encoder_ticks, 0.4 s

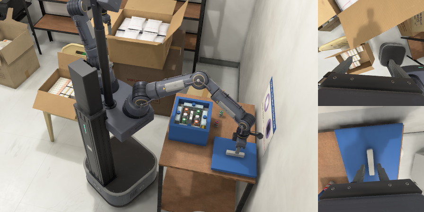R joints 44 51 -55 55 38 70 -29, 275 -738 93, 0 0 -100, -84 -54 0, 36. L joints 28 -2 -4 98 -18 74 -29, 311 454 292, 0 0 -100, 0 -100 0, 110. Torso joints 512. Base. Camera -754 -1111 1436, 51 48 -72, 71 -71 2
2545,2625,1419,2669,2482,2850,1723,36,2371,2020,2005,3167,1846,2888,1720,110,512,0,0,2048

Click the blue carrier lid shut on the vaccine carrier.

2545,2629,1422,2675,2484,2840,1721,36,2371,2020,2005,3167,1846,2889,1720,110,512,0,0,2048
